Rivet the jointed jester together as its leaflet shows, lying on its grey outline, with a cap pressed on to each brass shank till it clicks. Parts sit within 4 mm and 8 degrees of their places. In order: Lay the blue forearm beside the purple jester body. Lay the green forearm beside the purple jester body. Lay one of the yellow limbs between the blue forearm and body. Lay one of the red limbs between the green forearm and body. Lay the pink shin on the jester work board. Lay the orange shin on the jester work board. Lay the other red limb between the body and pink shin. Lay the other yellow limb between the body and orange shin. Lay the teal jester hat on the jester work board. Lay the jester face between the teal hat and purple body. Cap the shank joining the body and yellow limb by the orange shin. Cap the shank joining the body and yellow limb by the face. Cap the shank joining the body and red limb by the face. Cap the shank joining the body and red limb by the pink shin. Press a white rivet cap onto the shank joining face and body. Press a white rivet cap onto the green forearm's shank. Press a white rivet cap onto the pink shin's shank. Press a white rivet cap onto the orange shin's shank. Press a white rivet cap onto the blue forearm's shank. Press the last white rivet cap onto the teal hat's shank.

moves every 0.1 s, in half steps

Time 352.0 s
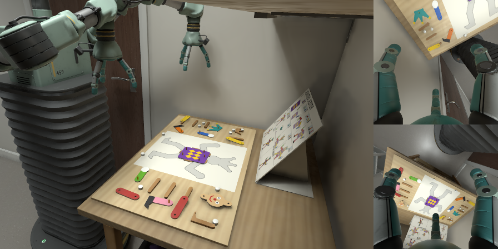C526 R434560451500600500537500593142t500418647i571541647m429541647e410519389 L507555530500600500463500407142t500582647i571459647m429459647e442482506

R498498501 L496498502
B502497501
B508490504
B515481507
R500500491 B523472510
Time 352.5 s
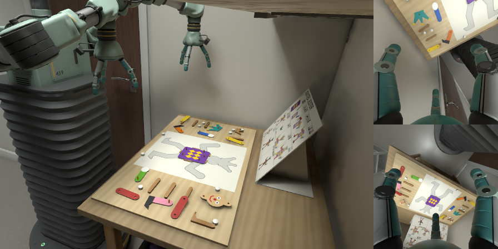C526 R437559448500600499535501594142t500418647i571541647m429541647e413519385 L508555527500600500464500407142t500582647i571459647m429459647e443483502

B530463513
B535456516
B539452518
B541449519
B542448520
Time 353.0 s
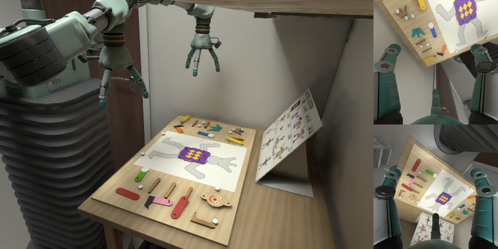C526 R450560421500600500529500596142t500418647i571541647m429541647e429520360 L517556505499600500470500405142t500582647i571459647m429459647e453483479

B541450519
B539453518
B534458516
B529464513
B522472510
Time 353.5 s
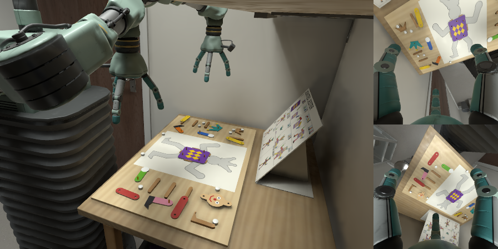C526 R464560399500600500524500597142t500418647i571541647m429541647e447519337 L526555487499600501476500403142t500582647i571459647m429459647e463482456

B515481507
B507491504
hold
hold
L497498504
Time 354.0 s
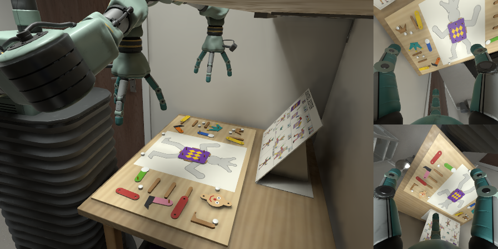C526 R466559398500600500522500597142t500418647i571541647m429541647e452519332 L526555486500600500477500403142t500582647i571459647m429459647e466482452

hold
hold
R500502496 L500500496
R497510499e500514500 L496510502e506516504
R495524503e500530500 L494526505e504532503
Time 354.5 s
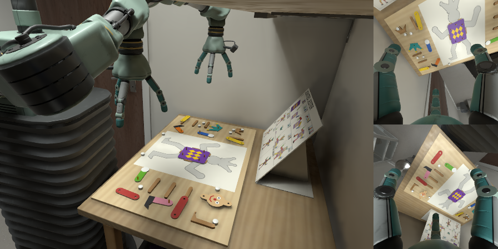C526 R466561397500600500523500597142t500418647i571541647m429541647e451520332 L527556485500600500477500403142t500582647i571459647m429459647e466483452

R495544504e500548500 L494544505e505552502
R497558504e500560500 L496558502e507564501
R498564501e502562499 L498562501e509566500
R498556501e500558500 L499558498e507560501
R497548499e500552500 L497548499e505556502
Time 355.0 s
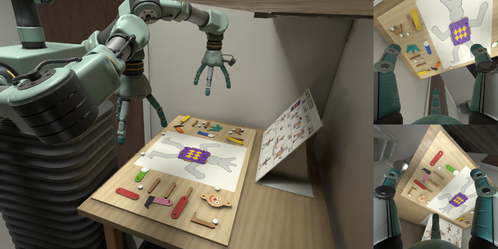C526 R466574397500600500523500597142t500418647i571541647m429541647e452532331 L527569485499600500477500403142t500582647i571459647m429459647e466494452

R496546502e500552500 L496546500e504556503
R496550502e500554500 L496548502e506558504
R496548502e500552500 L496548502e506556504
R498540501e500544500 L498540501e505552506
R498524501e498530501 L498524501e503538505
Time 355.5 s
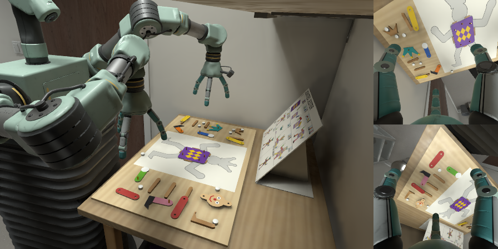C526 R466584397500600500523500597142t500418647i571541647m429541647e452543332 L527580485499600500477500403142t500582647i571459647m429459647e466505452

hold
hold
hold
hold
hold
hold
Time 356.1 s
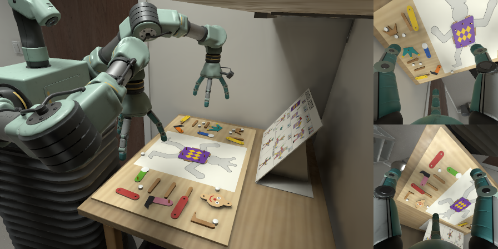C526 R466585397500600500523500597142t500418647i571541647m429541647e452544332 L527580486500600500477500403142t500582647i571459647m429459647e466507452

hold
L498498505
L501496511499500498500
L505494520498498496500e515514508
L508492527e520520508
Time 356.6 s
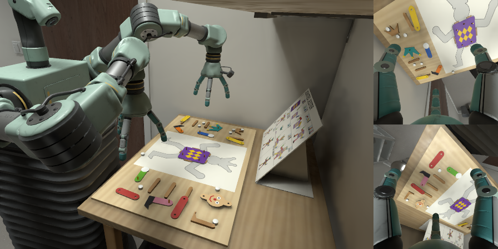C526 R466585397500600500523500597142t500418647i571541647m429541647e452544332 L528580488501600500477500403142t500582647i571459647m429459647e466508453

L511492537497498495500e525526510
L513490542497500493500e527526514
L517486550498502492500e528528518
L519482553499504489500e531532519
L519478559501504488500e532536520
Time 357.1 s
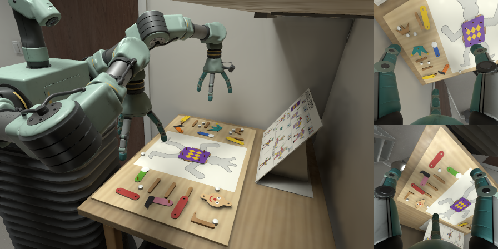C526 R466585397500600500523500597142t500418647i571541647m429541647e451544332 L532577497506600498477500403142t500582647i571459647m429459647e471512455

L522476565505506487500e534540521
L523470567507510486500e535542523
L525466568510516484500e535546523
R497498499 L525462566512520483500e536548525
L526460563516524483500e536552525
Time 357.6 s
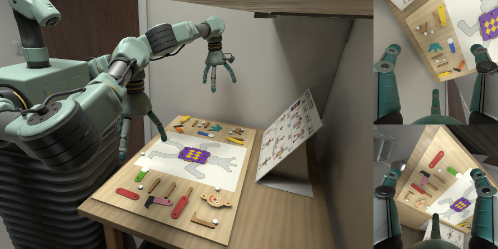C526 R466585397500600500523500597142t500418647i571541647m429541647e451544332 L538571512517598503467509406142t500582647i571459647m429459647e478521460

L526456559519528484500e534554526
L525456552524532486500e534560526
L525456543528536489500e532562525
L524458533532542494500e530560526
L525460524535546499500e525560526
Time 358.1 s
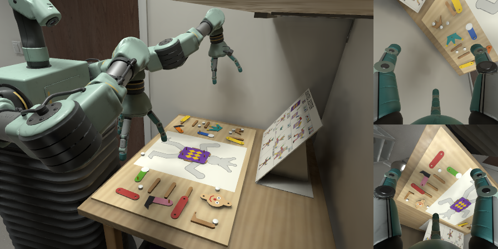C526 R466585397500600500523500597142t500418647i571541647m429541647e451544332 L544561523528595516445529422142t500582647i571459647m429459647e485533465

L524464513537550503500e523560525
L524472504539552508500e519562522
L524480495541554512500e519562522
L523490487541556516500e516564519
L522498481541556521500e513564518
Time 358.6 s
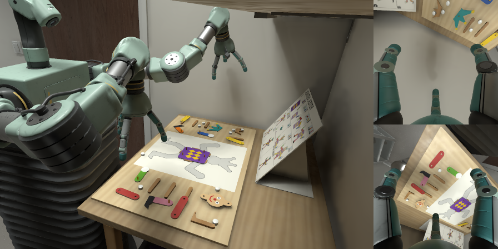C526 R466585397500600500523500597142t500418647i571541647m429541647e451544332 L550557523530590532418541461142t500582647i571459647m429459647e489545469

L522506476541554525500e510558517
L518514474540552528500e511554519
L518522472536550529500e507556519
L513528472535548532500e508552521
Re500500500 L511532473532544531500e504546518
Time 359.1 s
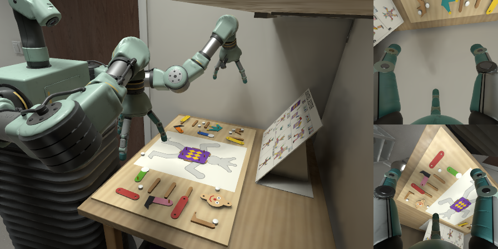C526 R466585397500600500523500597142t500418647i571541647m429541647e451544332 L555561518526585547404526507142t500582647i571459647m429459647e491558473

L508536474529540533500e502542513
L507534477525536530500e502536513
L502532481523530529500e500532513
L501530484520526524500e503526512
L501524488517522521500e501520511
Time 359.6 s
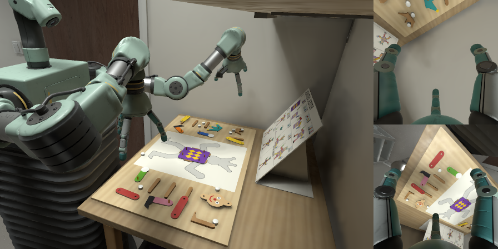C526 R466585397500600500523500597142t500418647i571541647m429541647e451544332 L556568513520580556406500534142t500582647i571459647m429459647e491567475

L500520491512516516500e501514511
L497514495508512512500e500510504
Le500504504
L496500497
hold
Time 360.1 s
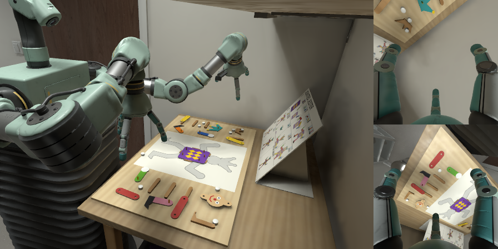C526 R466585397500600500523500597142t500418647i571541647m429541647e451544332 L557571513519579559409492540142t500582647i571459647m429459647e491570475

L497496499500500500500
hold
hold
hold
L497494499501500497500
L501486502500502496500
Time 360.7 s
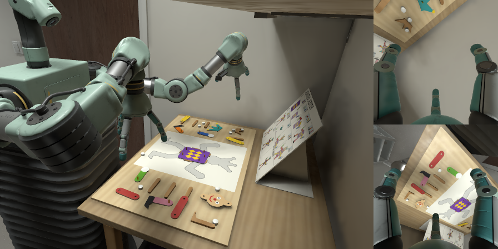C526 R466585397500600500523500597142t500418647i571541647m429541647e451544332 L557571512519579559409493540142t500582647i571459647m429459647e491569476

L505474502500506491500
L512460503500508487500
L517448503500512482500e505480529
L521438501501514479500e504478540
L522428500502518477500e504476545
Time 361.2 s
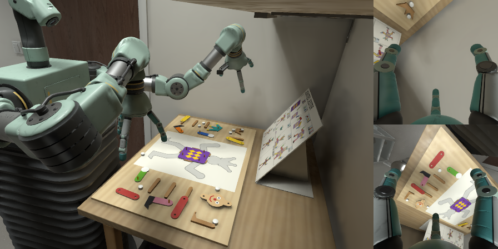C526 R466585397500600500523500597142t500418647i571541647m429541647e451544332 L561561513532575557412503547142t500582647i571459647m429459647e492567480

L522420496504522476500e502474546
L523414492505526473500e503472547
L522412485508530474500e501470553
L521412479509532476500e498466556
L518420472512536479500e496470562
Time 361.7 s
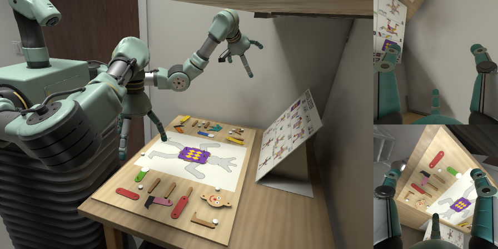C526 R466585397500600500523500597142t500418647i571541647m429541647e451544332 L568543510557564552425515564142t500582647i571459647m429459647e492561490

L512428465512538483500e493466565
L509444458515542489500e490470571
L503462454515544495500e487468575
L496486453516544501500e485470576
L489508454514544511500e479472576
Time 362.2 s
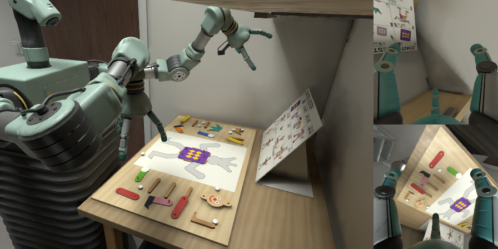C526 R466585397500600500523500597142t500418647i571541647m429541647e451544332 L570534500574555538449510586142t500582647i571459647m429459647e490554505

L483534459513542518500e478470575
L476558467512540525500e475474574
L466582479509536533500e470478576
L455600488505532539500e468482573
L445614500504528545500e468486568
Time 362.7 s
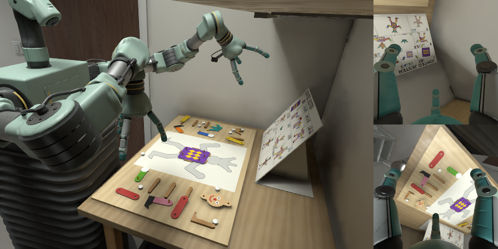C526 R466585397500600500523500597142t500418647i571541647m429541647e451544332 L564550494569569523474494596142t500582647i571459647m429459647e484549522

L435622508500524547500e468490564
L425626515495518551500e467494560
L415626522492514553500e466498558
L410620525490510553500e469500550
L406610527489506552500e466502549
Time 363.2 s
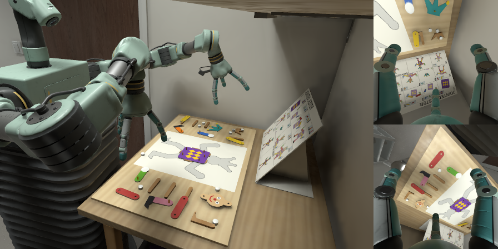C526 R466585397500600500523500597142t500418647i571541647m429541647e451544332 L547579499541591513489491599142t500582647i571459647m429459647e476547537

R497498499 L406598527487502548500e471498541
L407586524488498545500e470502539
L413574521488498541500e475502532
L422562517489496536500e479504526
L433548512488496530500e482506522
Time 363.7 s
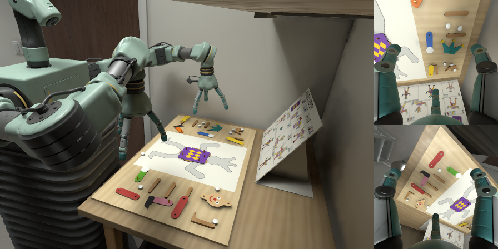C526 R466585397500600500523500597142t500418647i571541647m429541647e451544332 L527597503511599504490497599142t500582647i571459647m429459647e468547546

L444536509490496525500e487506515
L459524506493498519500e494504507
L474512501496498511500
L487504500
hold
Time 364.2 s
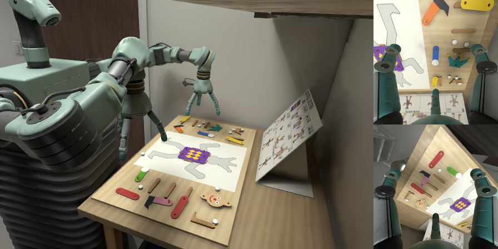C526 R466585397500600500523500597142t500418647i571541647m429541647e451544332 L520602504500600500488500599142t500582647i571459647m429459647e466548549

hold
hold
L497496499
hold
L495494498
L495492498
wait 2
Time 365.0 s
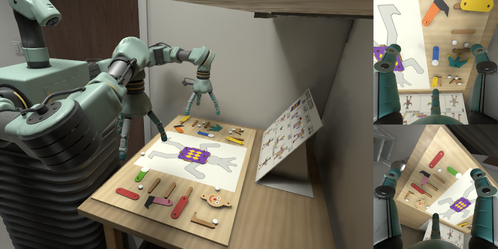C526 R466585397500600500523500597142t500418647i571541647m429541647e451544332 L520602504500600500488500599142t500582647i571459647m429459647e465548549

hold
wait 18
R491508486500498500500 L496510497500510500500t500494500i495503500m505503500
R483518473500496500500 L496524497500522500500t500488500i490506500m511506500
R474534455500492500500 L496540497500538500500t500489500i490506500m510506500
R467546440500490500500 L497548499500550500500t500491500i491505500m509505500
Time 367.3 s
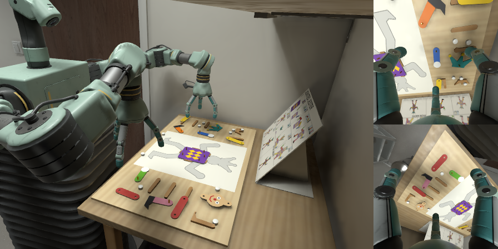C526 R464589392500600500520500598142t500418647i571541647m429541647e449547328 L520606504500600500503500600124t500570647i561465647m440465647e466550550

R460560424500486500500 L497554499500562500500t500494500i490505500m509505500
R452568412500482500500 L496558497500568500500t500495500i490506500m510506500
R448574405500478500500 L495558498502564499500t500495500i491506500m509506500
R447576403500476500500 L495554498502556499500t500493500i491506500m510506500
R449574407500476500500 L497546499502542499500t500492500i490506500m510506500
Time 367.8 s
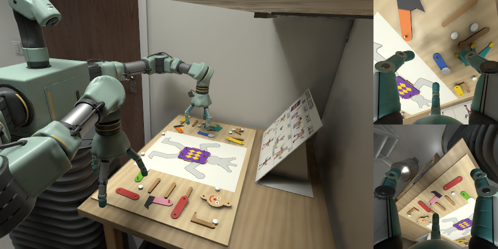C526 R454604373500600500505500600142t500418647i571541647m429541647e434557310 L520619504499600500548500588096t500561647i547473647m453473647e466559550

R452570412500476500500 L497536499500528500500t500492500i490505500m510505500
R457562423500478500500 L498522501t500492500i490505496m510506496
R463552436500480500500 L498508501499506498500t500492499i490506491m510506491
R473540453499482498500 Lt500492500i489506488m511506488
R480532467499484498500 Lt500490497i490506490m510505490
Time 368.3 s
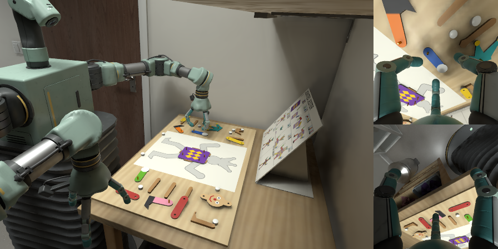C526 R446617358500600500489500599142t500418647i571541647m429541647e414564297 L520623504500600500556500583062t500548647i530483637m470483637e466562550

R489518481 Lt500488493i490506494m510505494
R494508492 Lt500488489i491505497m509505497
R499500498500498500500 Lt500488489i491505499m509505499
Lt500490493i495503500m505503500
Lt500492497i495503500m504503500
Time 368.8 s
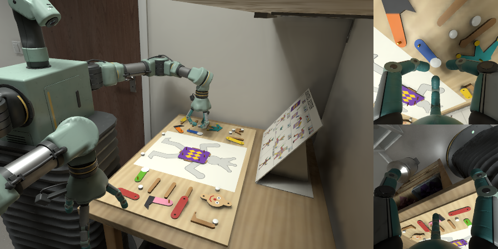C526 R445619357500600500485500599142t500418647i571541647m429541647e410565296 L520623504500600500556500583032t500529633i518489633m482489633e466562550

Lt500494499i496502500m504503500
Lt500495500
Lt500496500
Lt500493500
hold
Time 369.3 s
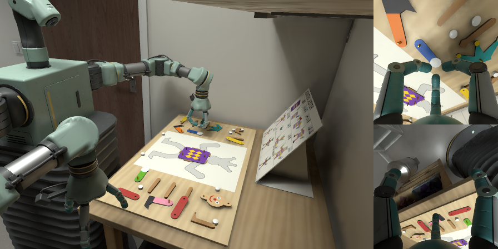C526 R445619357500600500485500599142t500418647i571541647m429541647e410565296 L520623504500600500556500583020t500520633i515491633m485492633e466562550

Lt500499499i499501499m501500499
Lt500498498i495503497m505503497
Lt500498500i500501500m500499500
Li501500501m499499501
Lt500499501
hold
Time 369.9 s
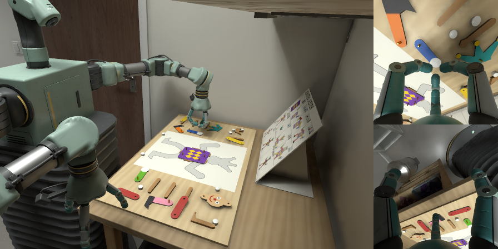C526 R445619357500600500485500599142t500418647i571541647m429541647e410565296 L520623504500600500556500583017t500517633i514492633m486491633e466562550

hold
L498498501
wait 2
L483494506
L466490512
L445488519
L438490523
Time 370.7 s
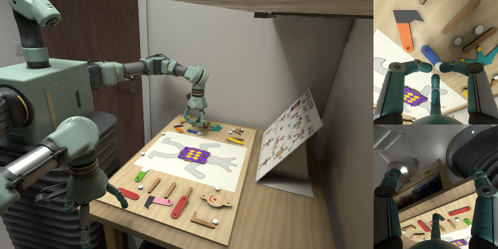C526 R445619357500600500485500599142t500418647i571541647m429541647e410565296 L514622507500600500556500583017t500517633i514492633m486491633e463562554

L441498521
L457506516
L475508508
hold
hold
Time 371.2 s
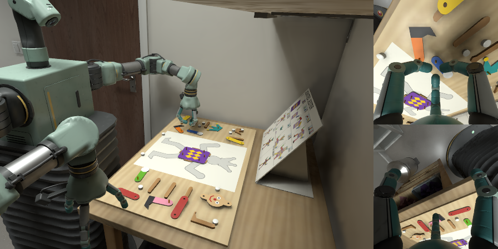C526 R445619357500600500485500599142t500418647i571541647m429541647e410565296 L507624509500600500556500583017t500517633i514492633m486491633e457562559

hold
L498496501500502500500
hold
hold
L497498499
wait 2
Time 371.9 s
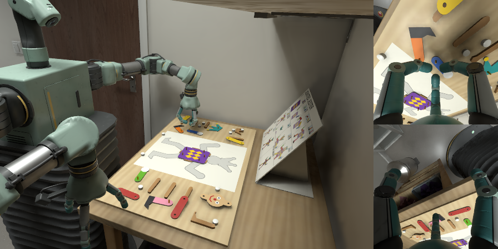C526 R445619357500600500485500599142t500418647i571541647m429541647e410565296 L507624509500600500556500583017t500517633i514492633m486491633e457562559

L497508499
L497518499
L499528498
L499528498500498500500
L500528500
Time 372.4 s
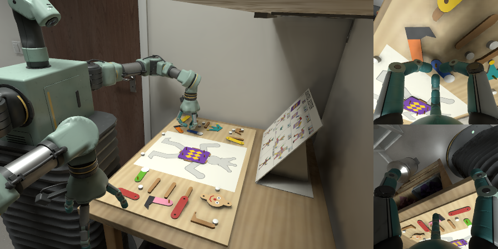C526 R445619357500600500485500599142t500418647i571541647m429541647e410565296 L507629509500600500556500583017t500517633i514492633m486491633e457564559

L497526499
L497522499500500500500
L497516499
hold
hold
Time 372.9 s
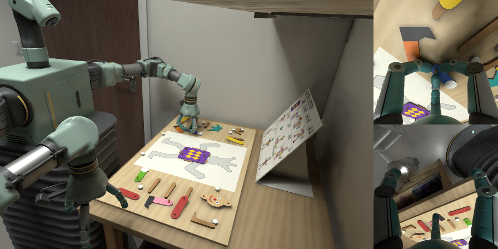C526 R445619357500600500485500599142t500418647i571541647m429541647e410565296 L507633509500600500556500583017t500517633i514492633m486491633e457566558

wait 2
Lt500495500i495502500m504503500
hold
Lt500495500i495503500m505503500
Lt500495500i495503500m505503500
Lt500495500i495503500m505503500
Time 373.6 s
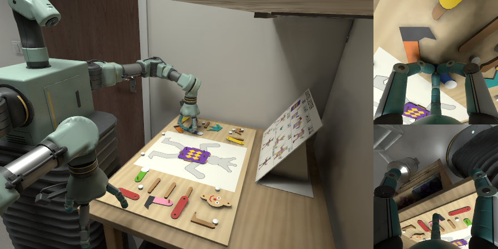C526 R445619357500600500485500599142t500418647i571541647m429541647e410565296 L507633509500600500556500583005t500511633i509495633m491495633e457566558

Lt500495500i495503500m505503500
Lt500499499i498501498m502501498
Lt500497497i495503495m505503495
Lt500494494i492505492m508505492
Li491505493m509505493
